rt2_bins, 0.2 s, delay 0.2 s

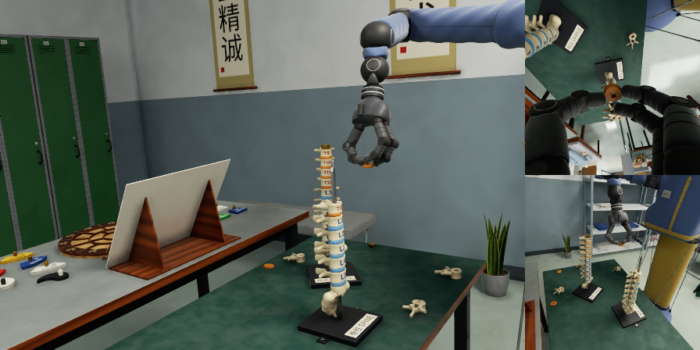R 548 -26 377, 5 37 -93, -88 45 14, 17, tips 0 -22 159, 15 22 161, -15 14 159. Base. Camera 304 1236 596, 39 -90 -18, -92 -38 -7

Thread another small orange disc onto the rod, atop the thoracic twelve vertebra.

0 136 159 150 129 127 123 251 128 127 128 128 128 128 128 128 128 128 128 128
